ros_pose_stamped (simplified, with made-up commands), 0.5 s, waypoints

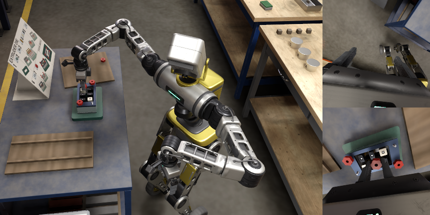R 296 -483 128, 0 0 -100, -60 -80 0, 29. L 360 241 182, 1 1 -100, -32 -95 -1, 110. Base. Camera 909 744 1320, -49 -51 -71, -76 65 6
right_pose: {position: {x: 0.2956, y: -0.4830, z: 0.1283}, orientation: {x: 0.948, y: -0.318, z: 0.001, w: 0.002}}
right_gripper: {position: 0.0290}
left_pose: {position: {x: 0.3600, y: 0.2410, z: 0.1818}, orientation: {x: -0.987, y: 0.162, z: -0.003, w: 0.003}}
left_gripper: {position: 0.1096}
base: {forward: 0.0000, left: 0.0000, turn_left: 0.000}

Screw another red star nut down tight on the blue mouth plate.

right_pose: {position: {x: 0.3101, y: -0.3898, z: 0.1203}, orientation: {x: 1.000, y: 0.006, z: 0.000, w: 0.000}}
right_gripper: {position: 0.0004}
left_pose: {position: {x: 0.3592, y: 0.2418, z: 0.1819}, orientation: {x: -0.986, y: 0.168, z: -0.002, w: -0.001}}
base: {forward: 0.0000, left: 0.0000, turn_left: 0.001}
